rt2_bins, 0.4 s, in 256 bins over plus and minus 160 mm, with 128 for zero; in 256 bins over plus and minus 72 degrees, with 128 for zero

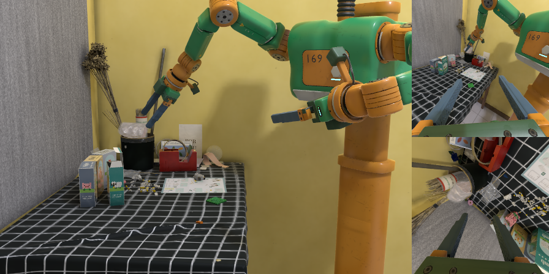R 321 -507 194, 26 -60 -76, 28 80 -54, 55. L 366 99 273, -29 -94 -20, -94 23 25, 80. Camera 1075 654 378, -64 -75 -18, -76 65 0

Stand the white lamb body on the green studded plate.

0 136 126 100 121 161 173 80 128 128 128 128 128 128 0
